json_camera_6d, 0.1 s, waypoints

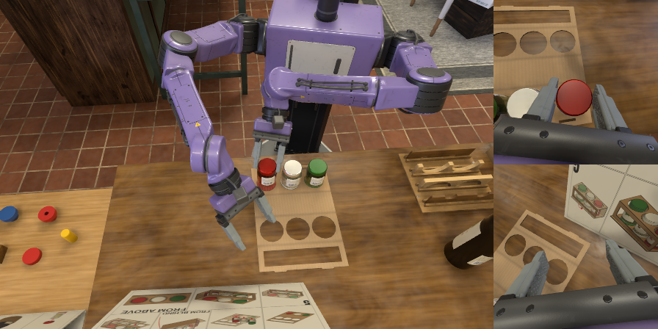R 19 149 695, 46 82 35, -74 57 -37, 85. L 56 2 827, -12 95 29, -98 -17 14, 51. Base. Camera 793, -2 -55 -83
{"right": {"position": [0.019, 0.149, 0.695], "rotation": [0.498, 0.086, -0.863, -0.736, 0.569, -0.368], "gripper": 0.085}, "left": {"position": [0.056, 0.002, 0.827], "rotation": [-0.178, 0.267, -0.947, -0.976, -0.169, 0.136], "gripper": 0.051}, "base": [0.000, 0.000, 0.000]}

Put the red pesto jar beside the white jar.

{"right": {"position": [0.019, 0.149, 0.695], "rotation": [0.502, 0.083, -0.861, -0.732, 0.571, -0.372], "gripper": 0.085}, "left": {"position": [0.057, 0.011, 0.841], "rotation": [-0.178, 0.266, -0.947, -0.976, -0.169, 0.136], "gripper": 0.041}, "base": [0.001, 0.000, 0.001]}
